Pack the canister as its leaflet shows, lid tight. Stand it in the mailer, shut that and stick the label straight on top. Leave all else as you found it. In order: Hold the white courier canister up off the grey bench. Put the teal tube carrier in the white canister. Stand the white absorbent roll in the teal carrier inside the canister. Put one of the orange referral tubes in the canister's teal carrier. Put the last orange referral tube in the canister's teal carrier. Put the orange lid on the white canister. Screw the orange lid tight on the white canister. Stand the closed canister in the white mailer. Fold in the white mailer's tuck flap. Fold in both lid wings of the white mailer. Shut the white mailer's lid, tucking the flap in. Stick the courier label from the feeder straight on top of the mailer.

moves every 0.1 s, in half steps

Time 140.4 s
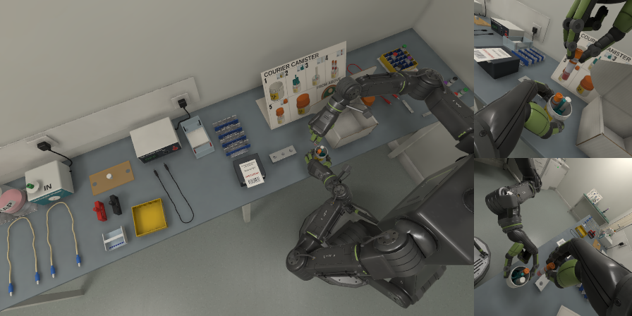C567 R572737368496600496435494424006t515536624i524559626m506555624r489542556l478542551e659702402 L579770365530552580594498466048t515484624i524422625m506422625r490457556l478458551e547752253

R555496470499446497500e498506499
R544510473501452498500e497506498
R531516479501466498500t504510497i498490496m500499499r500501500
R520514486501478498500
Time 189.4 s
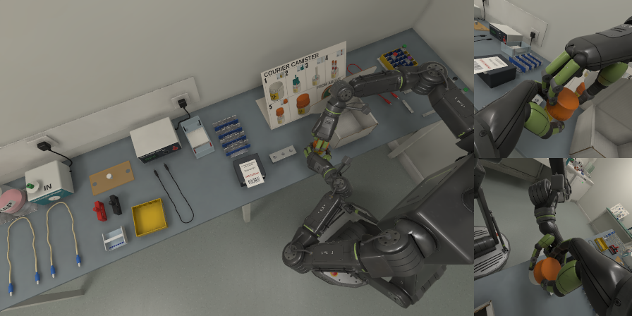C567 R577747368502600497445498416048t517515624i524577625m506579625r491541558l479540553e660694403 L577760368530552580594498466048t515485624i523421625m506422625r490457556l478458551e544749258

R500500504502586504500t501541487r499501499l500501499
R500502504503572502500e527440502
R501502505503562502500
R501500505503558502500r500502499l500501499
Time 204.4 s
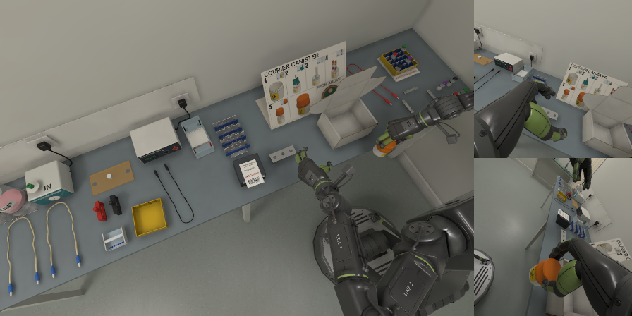C567 R638740364496600498402496482047t515515624i523576625m506580625r490543556l478542551e737683385 L558713338540564566585500448074t515498624i524408626m507409626r490460566l479461560e564662220

R474480573
R471482583501500503500
R466488587e468510506
R464494586e456508506
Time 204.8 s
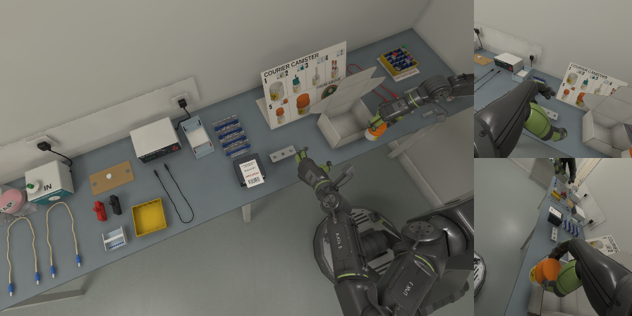C567 R631737382495600496402494482047t515515624i523576625m506580625r490543556l478542551e732687387 L558713338540564566585500448074t515498624i524408626m507409626r490460566l479461560e564662220

R464502586503500499500
R464508583
R467512574503500499500
R473514563502500497500
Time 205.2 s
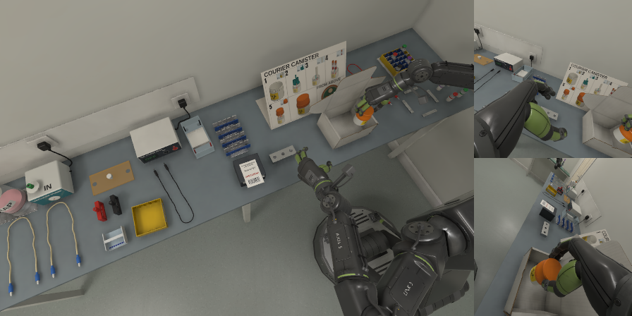C567 R622739400496600497402495482047t515515624i523576625m506580625r490543556l478542551e720691388 L558713338540564566585500448074t515498624i524408626m507409626r490460566l479461560e564662220

R481512547
R488510528
R495504511
hold
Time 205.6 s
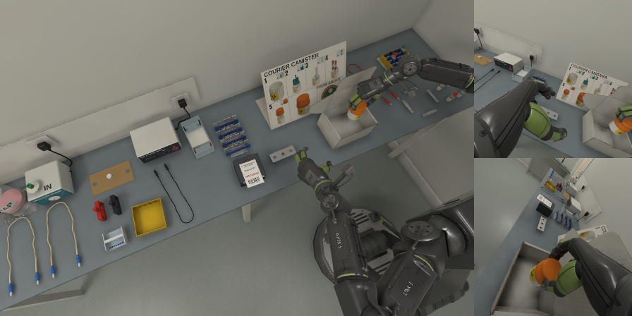C567 R619742408497600497402497482047t515515624i523576625m506580625r490543556l478542551e713694387 L558713338540564566585500448074t515498624i524408626m507409626r490460566l479461560e564662220

hold
hold
hold
R501510498501498498500e494500499
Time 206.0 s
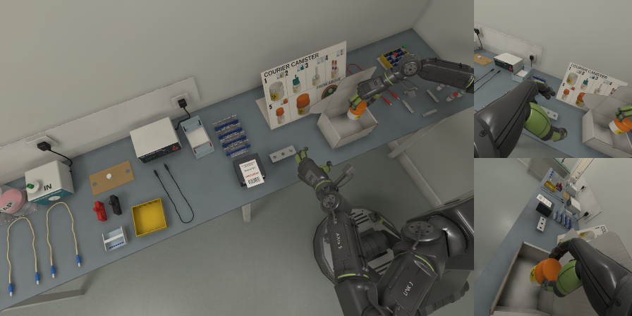C567 R619742408497600497402497482047t515515624i523576625m506580625r490543556l478542551e713694387 L558713338540564566585500448074t515498624i524408626m507409626r490460566l479461560e564662220

R500528496503498499500e493506500
R499554490503498499500e493518500
R500574488504498498500e491534499
R500582488504498498500e490542497
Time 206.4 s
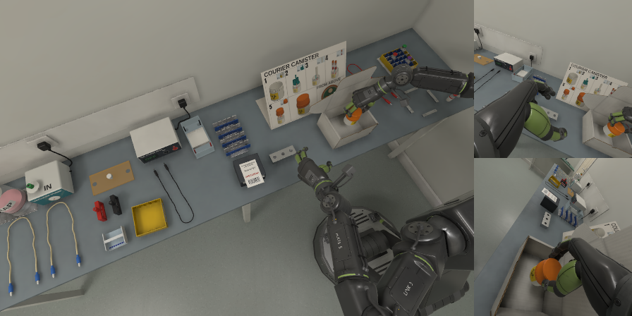C567 R618756406499600500402499480047t515515624i523576625m506580625r490543556l478542551e711698387 L558713338540564566586500448074t515498624i524408626m507409626r490460566l479461560e564662220

R499578490504500498500e491540495
R499568495503500499500e486532496
R502560497e489534495
R501536498
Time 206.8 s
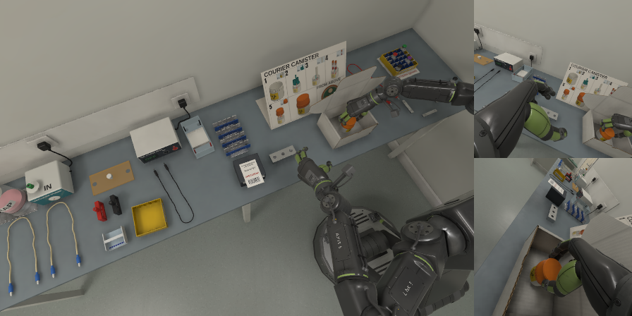C567 R618770405500600501402500480047t515515624i523576625m506580625r490543556l478542551e709705386 L558713338540564566585500448074t515498624i524408626m507409626r490460566l479461560e564662220

R503522499
R503508499
hold
hold
